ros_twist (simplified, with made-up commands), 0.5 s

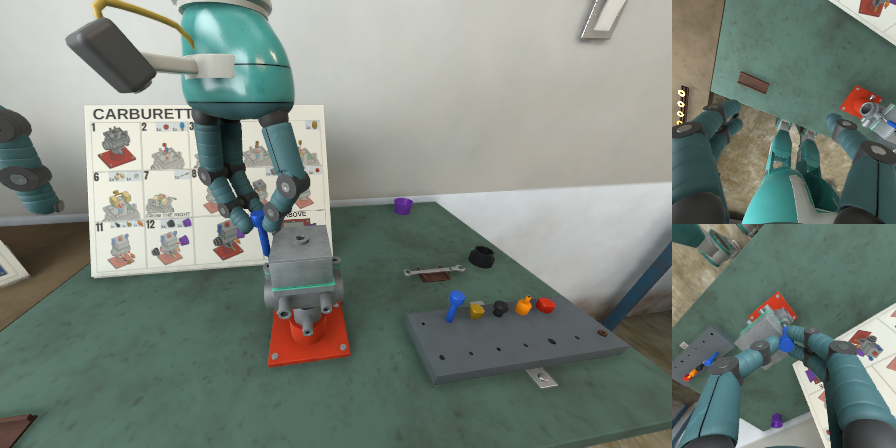R 403 29 186, 0 0 -100, 59 81 0, 6, tips 0 -12 146, 12 11 147, -12 11 146. L 369 239 221, 0 -1 -100, 35 -94 1, 95, tips 0 56 146, 12 -55 147, -12 -56 147. Base. Head -9 29. Camera 198 -14 283, 87 -13 -48, -15 -99 0

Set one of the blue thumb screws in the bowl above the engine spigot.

right_twist: {linear: {x: 0.000, y: 0.000, z: -0.013}, angular: {x: 0.00, y: 0.00, z: 0.00}}
right_gripper: {position: 0.000}
right_thumb: {thumb_x: 0.000, thumb_y: 0.000, thumb_z: 0.000}
right_index: {index_x: 0.000, index_y: 0.000, index_z: 0.000}
right_middle: {middle_x: 0.000, middle_y: 0.000, middle_z: 0.000}
left_twist: {linear: {x: 0.000, y: 0.000, z: 0.000}, angular: {x: 0.00, y: 0.00, z: 0.00}}
left_gripper: {position: 0.095}
left_thumb: {thumb_x: 0.000, thumb_y: 0.000, thumb_z: 0.000}
left_index: {index_x: 0.000, index_y: 0.000, index_z: 0.000}
left_middle: {middle_x: 0.000, middle_y: 0.000, middle_z: 0.000}
cmd_vel: {linear: {x: 0.000, y: 0.000}, angular: {z: 0.000}}
head: {pan: 0.00, tilt: 0.00}
